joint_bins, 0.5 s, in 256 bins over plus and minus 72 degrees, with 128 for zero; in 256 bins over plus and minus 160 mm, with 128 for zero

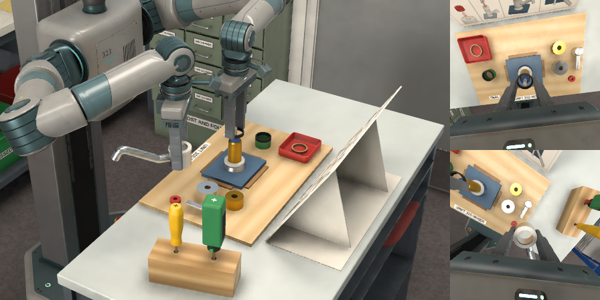R joints 111 54 -85 108 -72 106 -146, 537 -312 180, 2 1 -100, 39 -92 0, 53. L joints 112 6 -93 88 -68 90 -98, 553 -82 140, 0 0 -100, 1 -100 0, 43. Torso joints 596. Camera 1344 -1508 1150, -42 72 -55, 86 51 1

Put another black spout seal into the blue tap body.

128 128 128 128 128 128 128 86 123 128 123 132 123 122 130 66 128
